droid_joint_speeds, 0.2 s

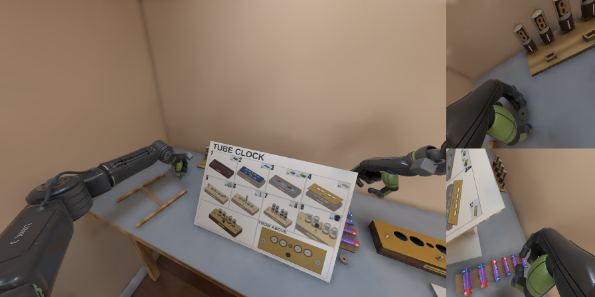R joints 88 64 -73 91 94 -69 -6, 536 -319 975, -1 -1 -100, 84 54 -1, 4, tips 17 33 106, 18 61 108, 7 44 74, -10 40 66, -22 39 59. L joints 77 44 -82 62 66 -51 28, 666 346 815, 0 0 -100, -100 -6 0, 34, tips 15 -22 124, 24 -71 125, 6 -71 125, -10 -41 66, -21 -39 59. Torso joints 338. Base. Camera 111 18 1329, 84 18 -52, 21 -98 0

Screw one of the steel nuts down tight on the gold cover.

[0.00, 0.00, 0.00, 0.00, 0.00, 0.00, 0.00, 0.96, 0.000, 0.000, 0.000, 0.000, 0.000, 0.000, 0.000, 0.000, 0.000, 0.000, 0.000, 0.000, 0.000, 0.000, 0.000, 0.00, 0.00, 0.00, 0.00, 0.00, 0.00, 0.00, 0.75, 0.000, -0.011, 0.000, 0.000, 0.013, 0.000, 0.000, 0.013, 0.000, 0.000, 0.000, 0.000, 0.000, 0.000, 0.000, 0.000, 0.000, 0.000, 0.00]
